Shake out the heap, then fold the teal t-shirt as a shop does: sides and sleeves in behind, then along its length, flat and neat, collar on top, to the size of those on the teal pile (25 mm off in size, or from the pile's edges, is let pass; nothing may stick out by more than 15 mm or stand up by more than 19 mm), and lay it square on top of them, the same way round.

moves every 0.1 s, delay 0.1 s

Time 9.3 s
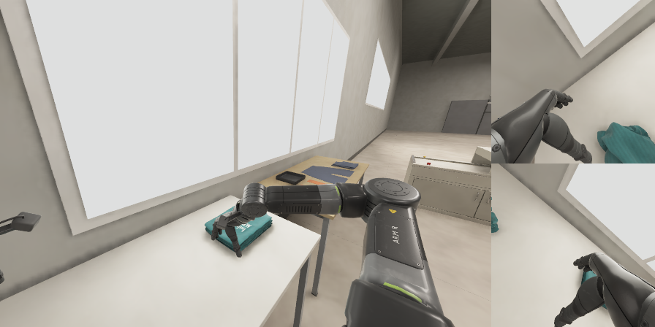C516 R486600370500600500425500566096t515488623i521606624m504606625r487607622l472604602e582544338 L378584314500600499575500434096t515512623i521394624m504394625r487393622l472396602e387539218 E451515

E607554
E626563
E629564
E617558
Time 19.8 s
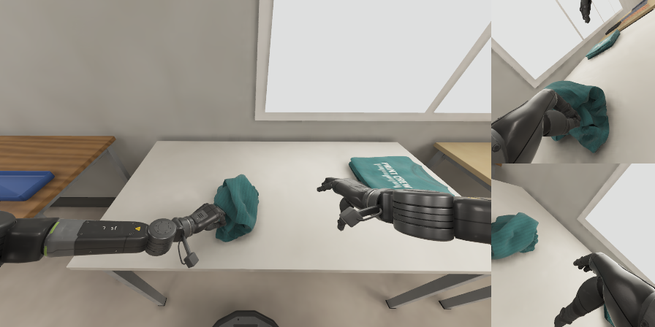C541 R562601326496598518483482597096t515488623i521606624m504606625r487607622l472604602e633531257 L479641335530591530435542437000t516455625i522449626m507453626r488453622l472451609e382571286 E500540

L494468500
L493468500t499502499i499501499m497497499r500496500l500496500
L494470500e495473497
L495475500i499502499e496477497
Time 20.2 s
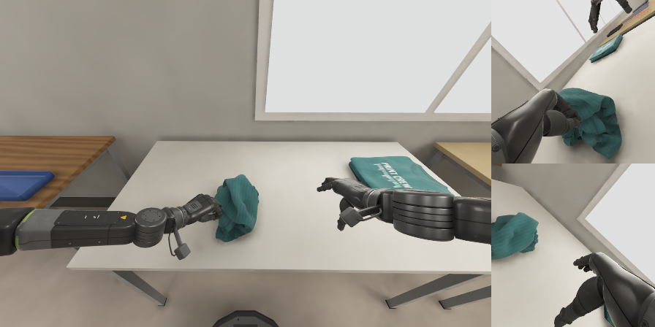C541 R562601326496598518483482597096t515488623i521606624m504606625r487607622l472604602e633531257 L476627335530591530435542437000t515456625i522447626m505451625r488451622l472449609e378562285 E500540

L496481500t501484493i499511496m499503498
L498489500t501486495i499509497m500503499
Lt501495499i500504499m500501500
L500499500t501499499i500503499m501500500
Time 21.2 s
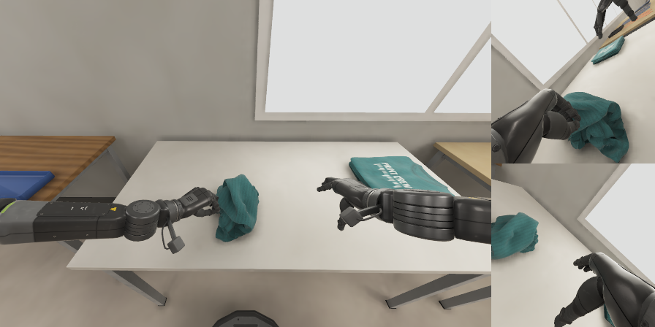C541 R562601326496598518483482597096t515488623i521606624m504606625r487607622l472604602e633531257 L475620336530591530435542437000t515457624i522448626m504450625r488449622l472447609e377554283 E500540

L501500499495488501500t500533500i500472500m500473500r500470500l499473500
L501500500494486501500i498481499m501483499l502480499
L502500500494485501500t500511499i498489498m501488499l501489498
L501501499494485502500i499495499r500496499l502494499e513497516
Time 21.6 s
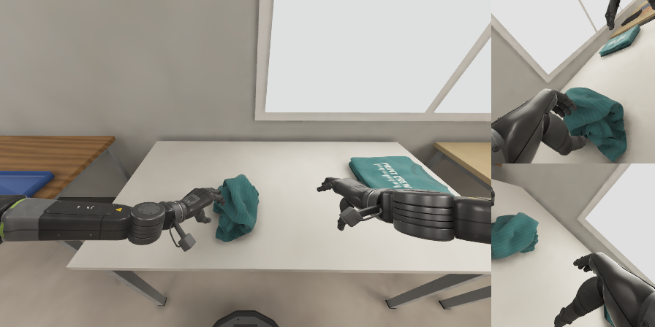C541 R562601326496598518483482597096t515488623i521606624m504606625r487607622l472604602e633531257 L475620335524593528447537424054t515490624i522419626m504421626r487418622l471417610e379554286 E500540

L501501499495485502500i500498499
L501501500495485502500m500498500
L502502500494485501500t500499500
L502502500494485501500
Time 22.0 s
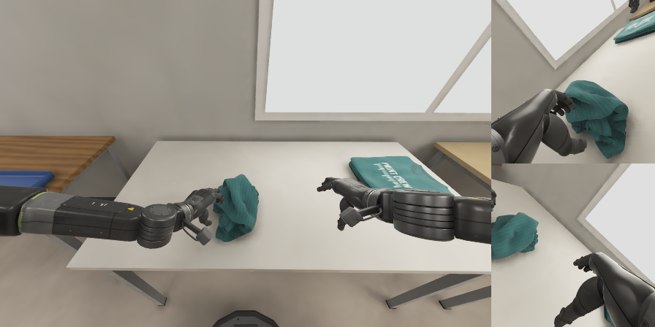C541 R562601326496598518483482597096t515488623i521606624m504606625r487607622l472604602e633531257 L475621335517595525464530412061t515492624i521416625m504416625r487415622l472413610e384554292 E500540

L502503500494484501500e520500519
L502503500495484501500
L502503500495485501500
L502504500494485502500
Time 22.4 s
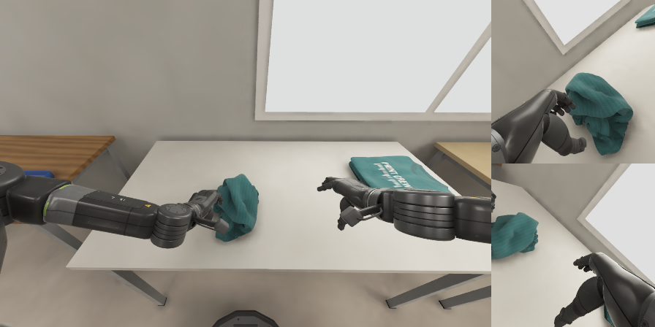C541 R562601326496598518483482597096t515488623i521606624m504606625r487607622l472604602e633531257 L476622335512597521481523404060t515491624i521416625m504416625r487415621l472413610e391554299 E500540

L502505500494485502500
L503505501494485501500
L503506500494485501500
L503506500494485501500e521504513
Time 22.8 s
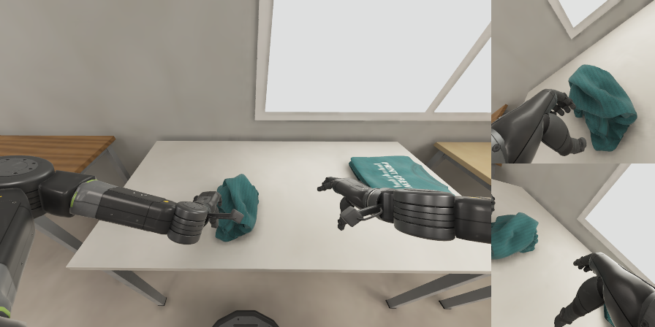C541 R562601326496598518483482597096t515488623i521606624m504606625r487607622l472604602e632531257 L477624335506599515501515401060t515491624i521416625m504416625r487415621l472413610e398556305 E500540

L503507500494485501500e521504512
L502508501495485501500e521504511
L502508501495484502500e519508510
L502508501495485501500e519510508
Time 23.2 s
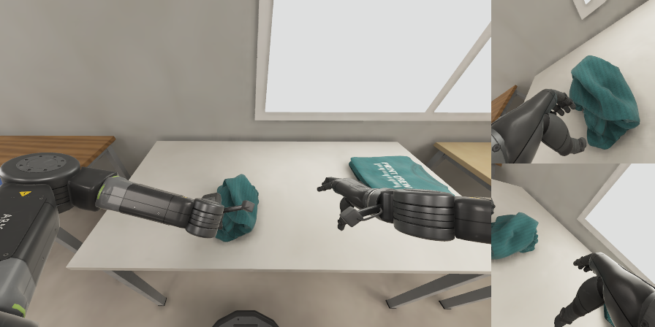C541 R562601326496598518483482597096t515488623i521606624m504606625r487607622l472604602e632531257 L478628335502600507524506403060t515491624i521416625m504416625r487415621l472413610e406558309 E500540

L503509500494485501500
L504515501495485501500
L505523503498486500500
L506530504500489500500
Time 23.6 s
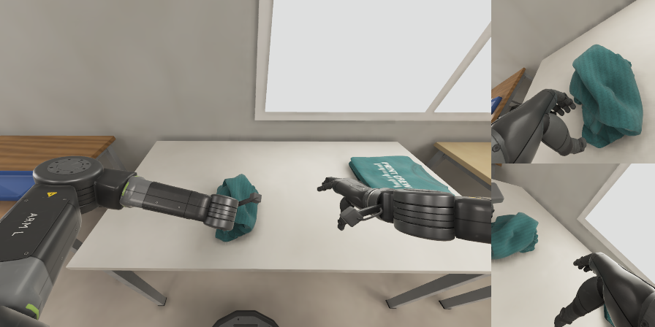C541 R562601326496598518483482597096t515488623i521606624m504606625r487607622l472604602e632531257 L479633335500600500544500410060t515491624i521416625m504416625r487415621l472413610e414563312 E500540

L506532504500492500500e518521502
L505530503500495500500e515517501
L503524503
L502516502
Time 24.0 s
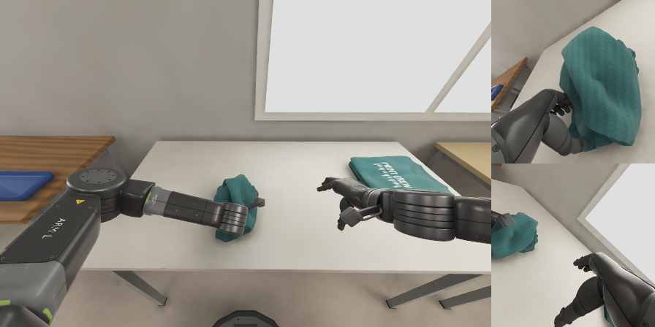C541 R562601326496598518483482597096t515488623i521606624m504606625r487607622l472604602e632531257 L482646337500600499553500415060t515491624i521416625m504416625r487415621l472413610e421571313 E500540

hold
hold
hold
L502502502t500497500i500503500m500503500r500503500l500502500
L505504504t500495500i500505500m500505500r500505500l500504500
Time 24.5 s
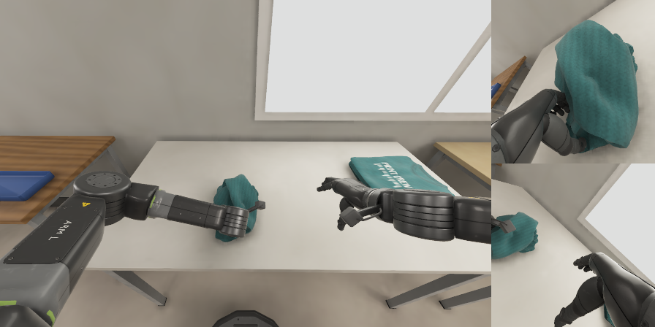C541 R562601326496598518483482597096t515488623i521606624m504606625r487607622l472604602e632531257 L483649337500600500553500415060t515491624i521416625m504416625r487415621l472413610e422574313 E500540

L505503503t500495500i500505500r500505500
Lt500495500i500505500m500505500r500505500l500503500
Lt500496500i500505500m500505500r500505500l500503500
Lt500496500i500505500m500505500r500505500l500503500
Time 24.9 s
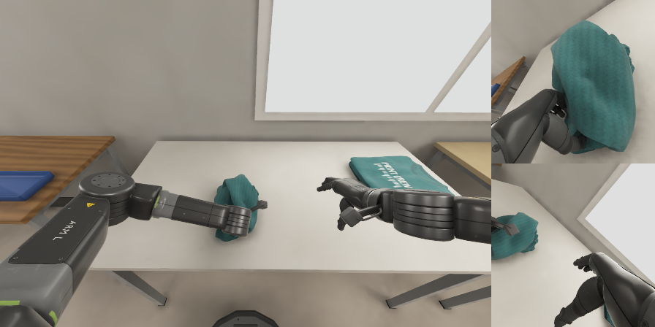C541 R562601326496598518483482597096t515488623i521606624m504606625r487607622l472604602e632531257 L484650339500600500553500415051t515486624i521421625m504420625r487420622l473417610e424575313 E500540

Lt500496500i500505500m500505500r500505500l500503500
Lt500496500i500505500m500505500r500505500l500503500
Lt500496500i500505500m500505500r500505500l500503500
Lt500496500i500505500m500505500r500505500l500503500
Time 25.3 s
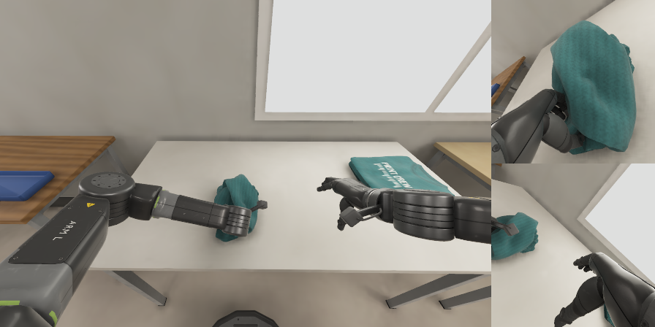C541 R562601326496598518483482597096t515488623i521606624m504606625r487607622l472604602e632531257 L484650339500600500553500415039t515481624i521427625m504427625r487427622l472421610e424575313 E500540

Lt500496500i500505500m500505500r500505500l500503500
Lt500496500i500505500m500505500r500505500l500503500
Lt500496500i500505500m500505500r500505500l500503500
Lt500495500i500505500m500505500r500505500l500504500
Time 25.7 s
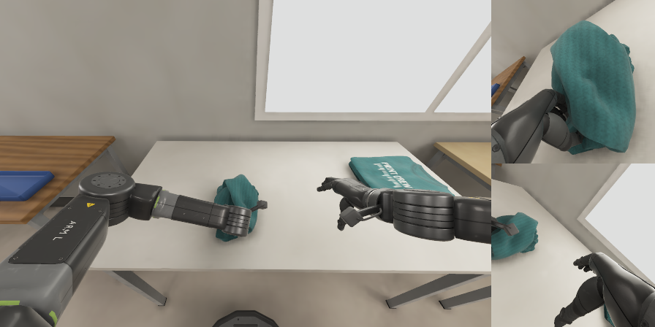C541 R562601326496598518483482597096t515488623i521606624m504606625r487607622l472604602e632531257 L484650339500600500553500415029t515477624i521433625m504433625r487433622l472425610e424575313 E500540

Lt500495500i500505500m500505500r500505500l500504500
Lt500495500i500506500m500505500r500505500l500504500
Lt500495500i500506500m500505500r500505500l500505500
Lt500495500i500506500m500505500r500505500l500505500
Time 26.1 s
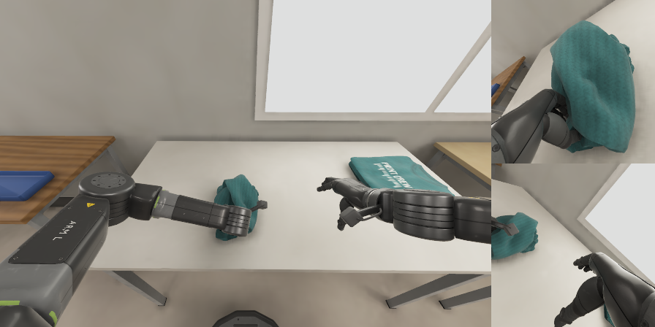C541 R562601326496598518483482597096t515488623i521606624m504606625r487607622l472604602e632531257 L484650339500600500553500415020t515473625i521437626m504439625r487438622l472429610e424575313 E500540

Lt500494500i500507500m500505500r500505500l500506500
Lt500494500i500507500m500506500r500505500l500506500
Lt500493500i500508499m500506500r500505500l500506500
Lt500491499i500510498m500506499r500505500l500506500
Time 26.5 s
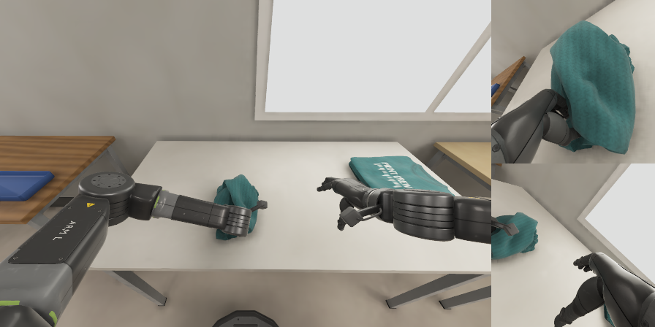C541 R562601326496598518483482597096t515488623i521606624m504606625r487607622l472604602e632531257 L484650339500600500553500415011t515470625i521442627m504444626r487445622l472435610e424575313 E500540

Lt500495499m500507499r500505500l500506500
Lt501485496i499510497m500505498r500505500l500509500
Lt502472490i498516494m500508496l501509499
L499494501501501500500t504460483i497522491m501510494
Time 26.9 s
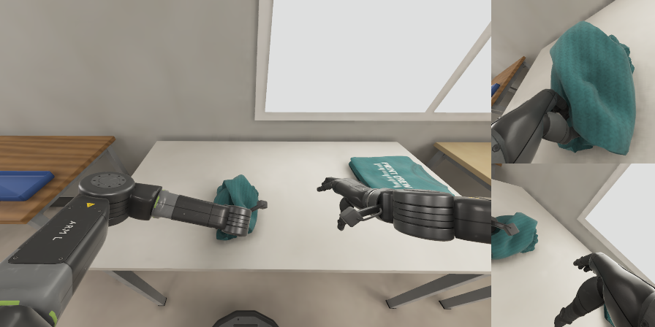C541 R562601326496598518483482597096t515488623i521606624m504606625r487607622l472604602e632531257 L484650339500600500553500415007t515470626i522447627m504449627r487451622l472444610e424575313 E500540

L498486502502502501500t504459481i496522490m501511493
L496474505503503502500m501512493l500501500
L495464508504504502500i497523490e494476504
L495458509504505502500e493471504
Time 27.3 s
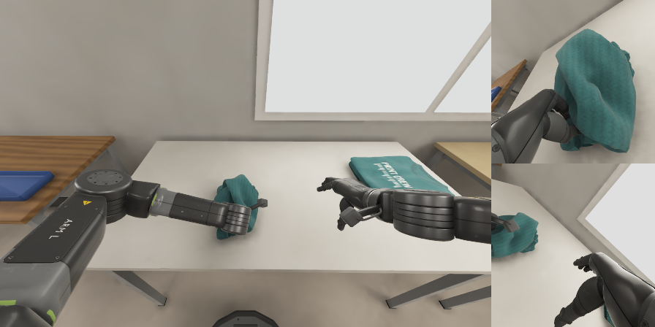C541 R562601326496598518483482597096t515488623i521606624m504606625r487607622l472604602e632531257 L484645340499600502551502414004t515467626i522447627m504448626r487453622l473451609e423572314 E500540

L495458510505506503500e491473502
L494458510507508503500e490473500
L493458511509510503500e487473498
R499499499 L493458511510512503500e487471497
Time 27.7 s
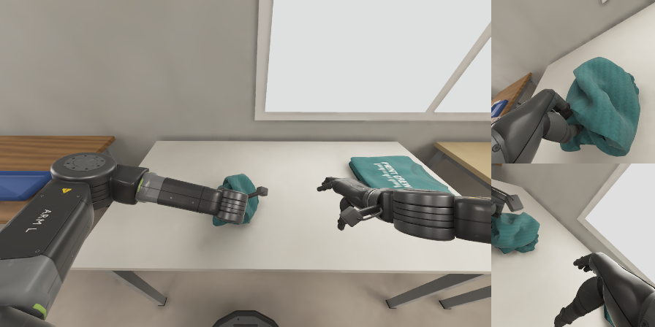C541 R562601326496598518483482597096t515488623i521606624m504606625r487607622l472604602e632531257 L482629344496599510543511411004t515467625i522447626m504448626r487453622l472451609e419561315 E500540

L494459511510512503500
L494459512511512503500
L494458513511513503500
L493460513511513503500e481475489
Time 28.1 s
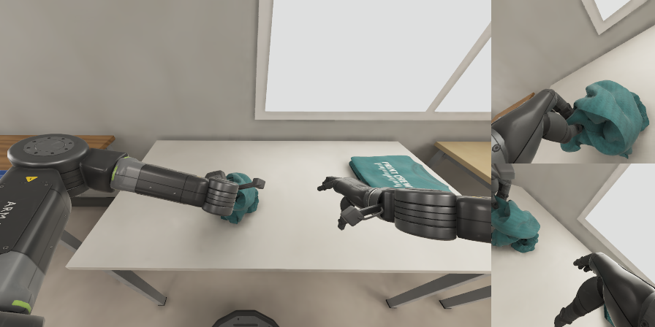C541 R562601326496598518483482597096t515488623i521606624m504606625r487607622l472604602e632530256 L480611349494597524528525407004t516466625i522447627m504448626r487453622l472451609e413549313 E500540

L493461514510512503500e480476488
L493465512509510502500e482479488
L495473510507508501500
L497483506505506501500
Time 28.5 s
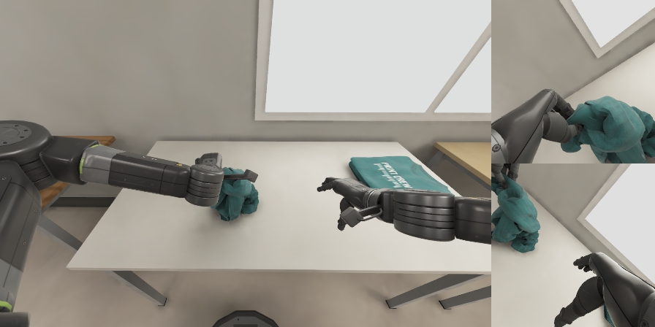C541 R562601326496598518483482597096t515488623i521606624m504606625r487607622l472604602e633531257 L478597355495592538511538408004t516466625i522446627m504448626r487453622l472451609e406541308 E500540

hold
hold
hold
hold
hold
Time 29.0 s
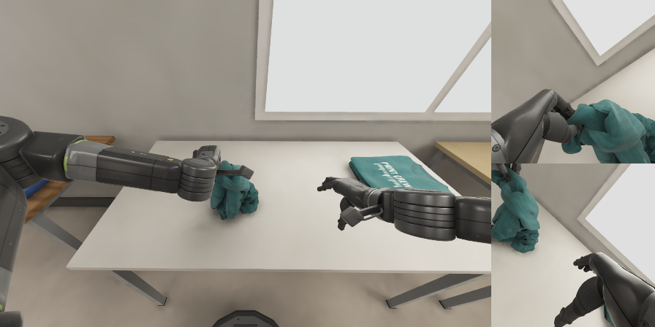C541 R562601326496598518483482597096t515488623i521606624m504606625r487607622l472604602e633531256 L477593357497591542506542410004t516466625i522446627m504448626r487453622l472451609e404539307 E500540

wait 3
L498490501502501500500
L496480503505502499500
L495467506508504499500
L494459507510505499500e486484487
L493454508511506499500e484482484
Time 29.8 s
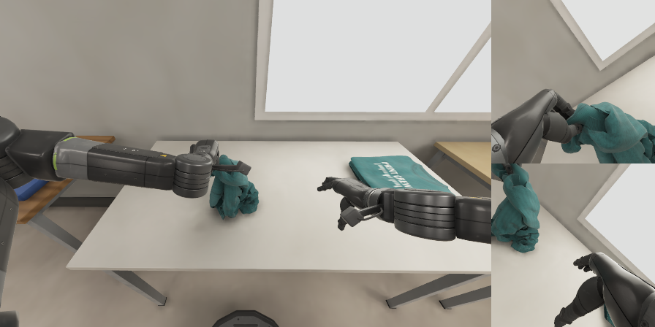C541 R562601326496598518483482597096t515488623i521606624m504606625r487607622l472604602e632531256 L476586359498588547504547412004t516466625i522446627m504448626r487453622l472451609e401537305 E500540

L493452508512506499500e486484484
L493453507512506499500e486489484
L494453507512505499500e486489485
L494454506512505500500e486491485
